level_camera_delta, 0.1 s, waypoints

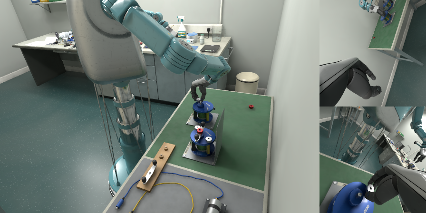R 148 555 919, 0 100 0, -61 0 79, 16, tips 14 31 124, 23 63 125, 6 61 124. L 69 446 1499, 24 94 24, -70 0 72, 11, tips 16 -28 124, 16 -65 125, 6 -43 74. Base. Camera 656, -5 53 84, 100 9 0

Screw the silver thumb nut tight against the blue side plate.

R499500501500484500502t500499500i500502500m500502500 L500499500500499500500t500500500i500501500m500500499 B500500500
